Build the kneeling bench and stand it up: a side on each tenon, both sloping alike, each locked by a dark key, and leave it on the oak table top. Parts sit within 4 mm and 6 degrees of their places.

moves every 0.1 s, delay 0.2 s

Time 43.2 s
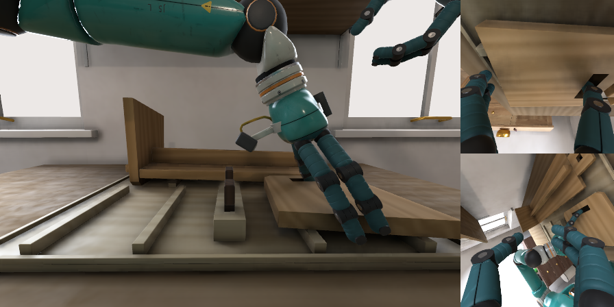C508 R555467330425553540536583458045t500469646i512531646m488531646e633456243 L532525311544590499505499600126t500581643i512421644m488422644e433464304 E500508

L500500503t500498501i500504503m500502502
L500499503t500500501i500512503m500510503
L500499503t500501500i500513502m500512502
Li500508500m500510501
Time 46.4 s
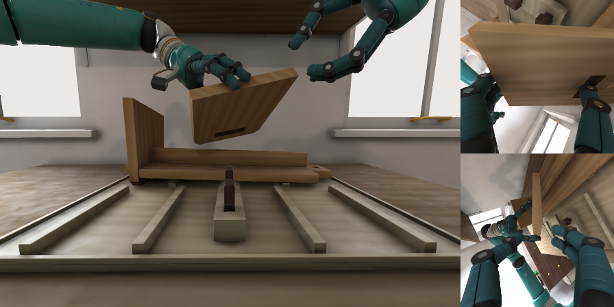C508 R529474327425553540536583458045t500469646i512531646m488531646e629465260 L498491341573564475484550585125t500575645i512434647m488433647e409467299 E500508

R492505503500501500500
R484511508500502501500t500501499
R477516512500503501500t500505499i500497500m500498500
R473519515500504501500t500503500m500497500
R475517513500503501500t500503500
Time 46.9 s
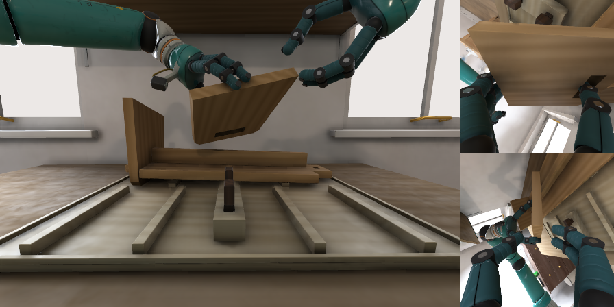C508 R525477329425553541535583457044t500469645i512531646m488531646e626469265 L498491341573564476484550585125t500575645i512434647m488433647e409467299 E500508

R479514511500502501500t500508498i500493499m500493499
R483512510t500501500i500499500m500499500
R486511509t500505499i500496499m500496499
R490508507t500499501i500499501m500499501
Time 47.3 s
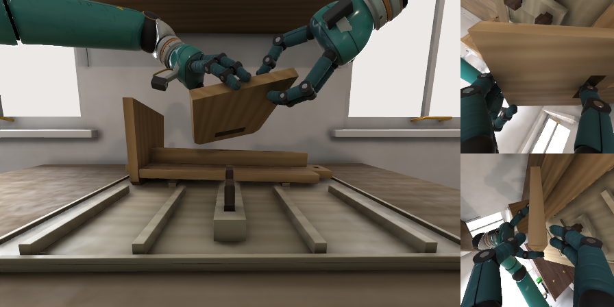C508 R514484335426552543532584455032t500476644i512525646m488526646e619474275 L498491341573564475484550585125t500575645i512434647m488433647e409467299 E500508

R492505504t500502500i500498500m500498500
Rt500498501i500500501m500499501 Lt500472507
hold
hold
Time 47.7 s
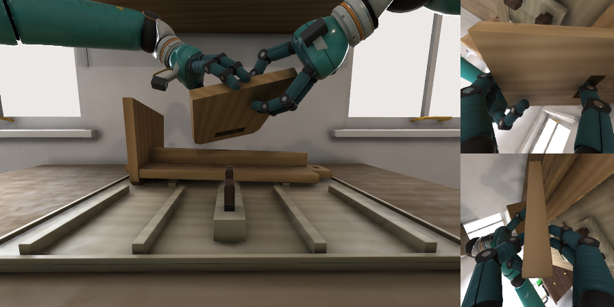C508 R510487337426552544532584455030t500477645i512524646m488524646e617476278 L498491341573564475484550585125t500575645i512434647m488433647e409467299 E500508

Rt500508500i500492500m500492500
R500501500t500512500i500487500m500488500
Rt500509500i500491500m500491500
R500500500t500505498i500495498m500495498
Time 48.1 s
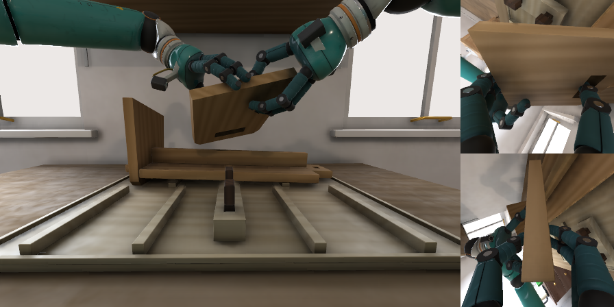C508 R510487337426552544532584455019t500482646i512518647m488518647e617477278 L498491341573564475484550585125t500576645i512434647m488433647e409467299 E500508

Rt500513493i500490495m500490495
Rt500521488i500484492m500484492
Rt500521489i500484493m500483493
Rt500522489i500482493m500482493
hold
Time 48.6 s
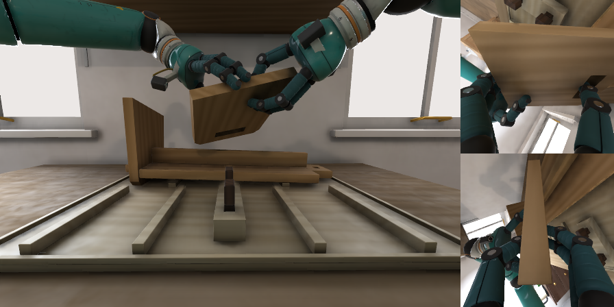C508 R510487337426552544532584455014t500484644i512516646m488516646e617477278 L498490341573564475484550585125t500576645i512434647m488433647e409467299 E500508

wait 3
Lt500473507i500525503
hold
hold
R501499499 L499500500t500487504i500513502m500512502
Lt500499500i500500501m500500501
Lt500501500i500499500m500499500
L499500500t500502499i500498500m500498500
Lt500504498i500497500m500497500
R500498500 Lt500507496i500489497m500491497
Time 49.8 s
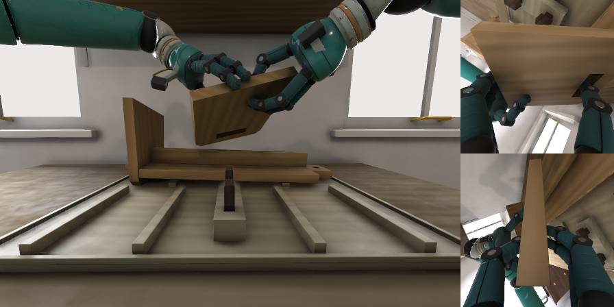C508 R510487337426552544532583455014t500485644i512516646m488516646e617477278 L498490341573564476484550585126t500577644i512432647m488431647e409467299 E500508

Lt500505497
Lt500505497m500494498
hold
Lt500505497
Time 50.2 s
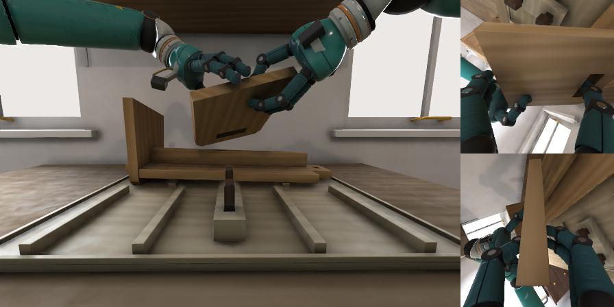C508 R510487338426552544532583455014t500485644i512516646m488516646e617477278 L498490341573564475485550585126t500580642i512422644m488421644e409467299 E500508

hold
Lt500505497
Lt500505497
Lt500505497
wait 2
L498496503t500504498
L495488507t500503499
R507497499500502502500e506494493 L492482511
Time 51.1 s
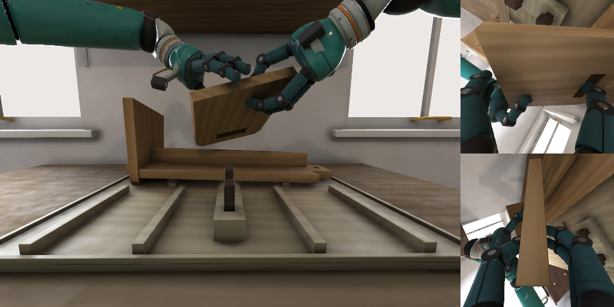C508 R510487338427552544532583455014t500485644i512516646m488516646e617477278 L498490341573564475485550585126t500581641i512422644m488421644e409467299 E500508

R520495500498505503500 L492479511t500500501
R534494502495508505500 L494484508t500491506i500507503m500509503
R544491502493511507500 L496494505502500501500t500486505i500511502m500512502
R548490503492513508500 L497502505504501502500t500486503i500510502
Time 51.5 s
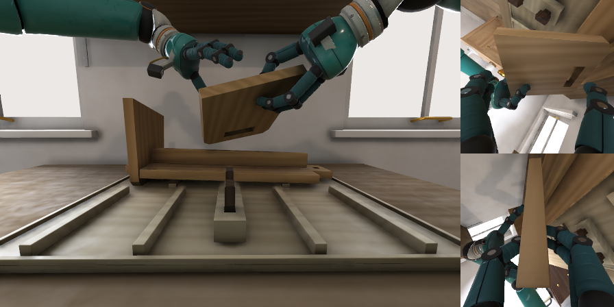C508 R518486338428551547526583450014t500485644i512516646m488516646e622474272 L495483346573564476484550585126t500581642i512423644m488423645e412463300 E500508

R547491504492514508500 L496505506505502502500i500512501m500512501
R541493505492514508500 L496506506505502502500t500498500i500513500m500513500
R534495505492514508500 L496506506506502503500t500497500i500512500m500512500
R528496505492514508500 L496506506506502503500t500491500i500512500m500512500
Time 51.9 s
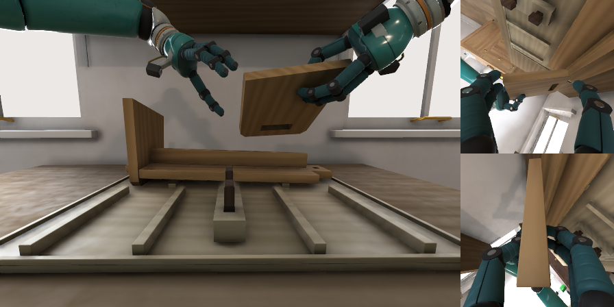C508 R536483339431549554507578438014t500485644i512516646m488516646e629469260 L493484348571567478485545588114t500568645i512436647m488437647e413463300 E500508

R524497505492515508500 L497506506506502503500t500490500i500512500m500512500
R521498506492515508500 L497507506506502503500t500490500i500512500m500512500
R518499506492514508500 L498506506506502502500t500491500i500512500m500512500
R516500506492514508500 L498506506506502502500t500491500i500512500m500512500
